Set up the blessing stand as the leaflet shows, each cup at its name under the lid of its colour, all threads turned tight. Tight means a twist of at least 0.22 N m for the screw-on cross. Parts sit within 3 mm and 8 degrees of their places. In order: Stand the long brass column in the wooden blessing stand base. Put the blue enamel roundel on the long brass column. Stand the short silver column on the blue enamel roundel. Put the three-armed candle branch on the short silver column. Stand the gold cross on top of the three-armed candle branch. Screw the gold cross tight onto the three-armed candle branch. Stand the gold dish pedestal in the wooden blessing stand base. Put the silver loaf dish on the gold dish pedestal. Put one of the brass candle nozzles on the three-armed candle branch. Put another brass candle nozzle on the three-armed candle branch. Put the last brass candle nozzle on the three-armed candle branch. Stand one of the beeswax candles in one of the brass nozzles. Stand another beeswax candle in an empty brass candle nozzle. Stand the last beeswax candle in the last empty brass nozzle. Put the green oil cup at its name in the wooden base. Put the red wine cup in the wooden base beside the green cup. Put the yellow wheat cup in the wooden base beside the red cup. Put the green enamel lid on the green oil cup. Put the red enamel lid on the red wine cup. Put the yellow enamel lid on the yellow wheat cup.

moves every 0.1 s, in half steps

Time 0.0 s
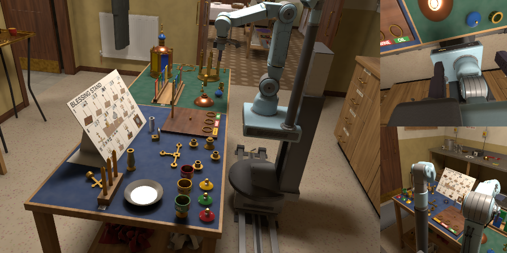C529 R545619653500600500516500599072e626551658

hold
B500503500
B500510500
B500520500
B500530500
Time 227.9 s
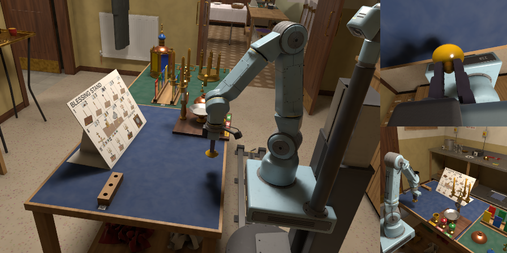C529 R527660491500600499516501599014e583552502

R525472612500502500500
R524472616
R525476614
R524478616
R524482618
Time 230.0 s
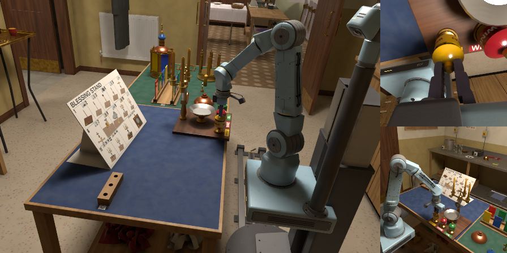C529 R542658559501600500519500598014e587553516

R500510500
R498510498
R500508500
hold
hold
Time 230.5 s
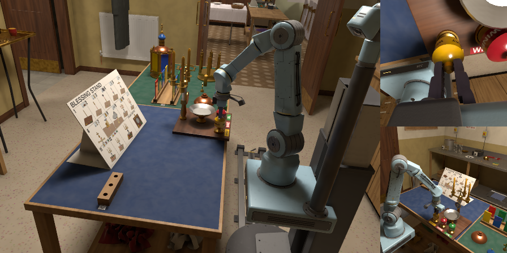C529 R542660559500600500519500598014e587553518

R500502500500500500516
hold
hold
hold
R500494498
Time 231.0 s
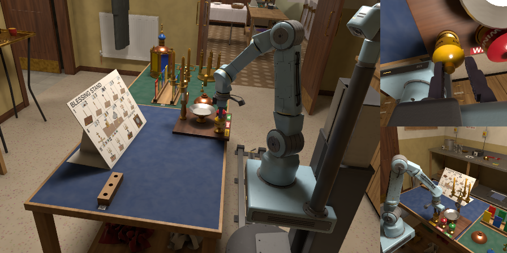C529 R542660559500600500519500598030e587553518

R498480496
R501462492
R505444492
R516428493
R532414494
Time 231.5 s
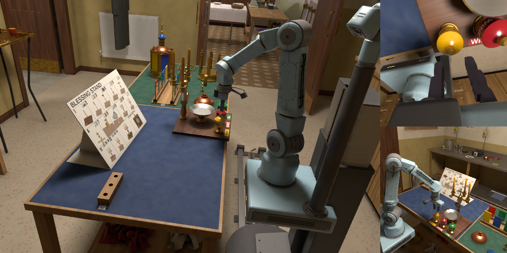C529 R543648557500600501519499598030e592551509

R545410493
R549416491
R545434493
R536450494
R524468496
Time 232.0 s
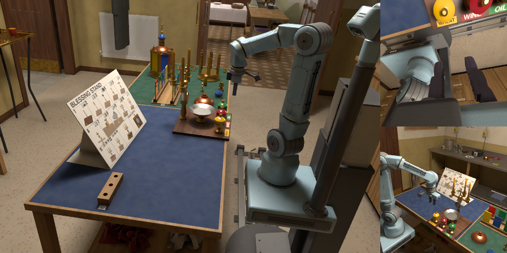C529 R555628555500600501519499598030e601551492

R510488499
hold
hold
R500500500
hold
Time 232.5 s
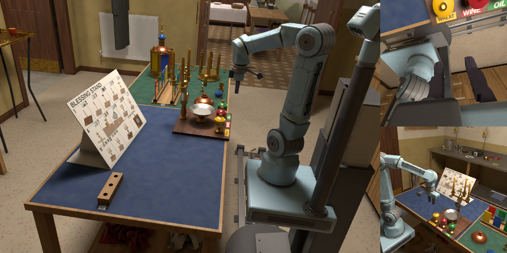C529 R556626555500600500519500598030e601551491

hold
hold
hold
hold
hold
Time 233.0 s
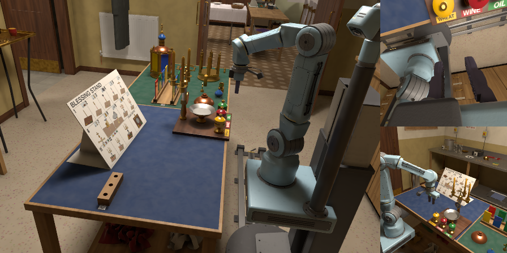C529 R556626555500600500519500598030e601551491

done
